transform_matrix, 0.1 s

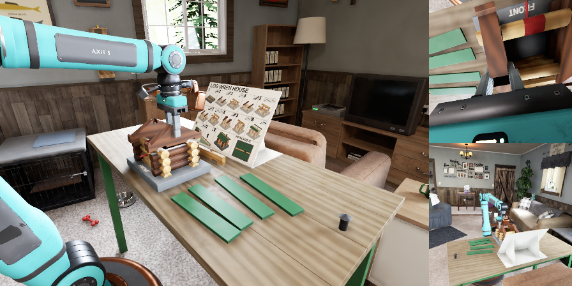R 427 25 163, 0 0 -100, 0 100 0, 28. Camera 77 -614 405, 59 72 -37, 77 -64 -2
matrix: -1.000 -0.002 -0.001 0.427 -0.002 1.000 -0.003 0.025 0.001 -0.003 -1.000 0.163; gripper: 0.028

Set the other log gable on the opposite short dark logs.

matrix: -1.000 -0.002 -0.001 0.426 -0.002 1.000 -0.003 0.025 0.001 -0.003 -1.000 0.159; gripper: 0.022
